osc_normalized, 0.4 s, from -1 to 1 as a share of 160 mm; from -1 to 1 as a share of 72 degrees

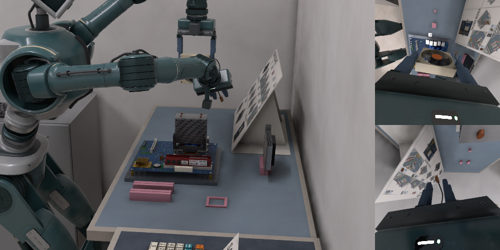R 555 58 204, 28 75 -60, -95 15 -27, 26. L 481 104 311, 0 -1 -100, 98 -22 0, 91. Base. Camera 448 -1676 708, 0 94 -33, 100 0 0

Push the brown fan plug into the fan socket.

[0.010, 0.029, -0.022, 0.000, 0.000, 0.000, 0.53, 0.000, 0.000, 0.000, 0.000, 0.000, 0.000, -0.47, 0.000, 0.000, 0.000]
